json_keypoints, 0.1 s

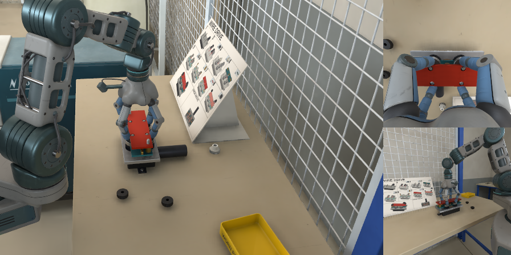R 480 26 97, 0 0 -100, 91 42 0, 83, tips 0 -51 157, 51 0 157, 0 51 157, -50 0 157. Base. Camera 24 -908 773, 48 69 -54, 84 -54 6
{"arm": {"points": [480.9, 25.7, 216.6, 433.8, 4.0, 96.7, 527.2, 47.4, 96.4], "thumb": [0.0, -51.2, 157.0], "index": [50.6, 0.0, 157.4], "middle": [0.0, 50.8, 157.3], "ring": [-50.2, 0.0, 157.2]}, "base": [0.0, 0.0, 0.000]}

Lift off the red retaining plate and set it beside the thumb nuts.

{"arm": {"points": [480.9, 25.8, 228.5, 440.6, 7.2, 108.6, 520.4, 44.3, 108.4], "thumb": [0.0, -39.2, 155.0], "index": [31.6, 0.0, 153.4], "middle": [0.0, 30.8, 153.3], "ring": [-31.2, 0.0, 153.2]}}
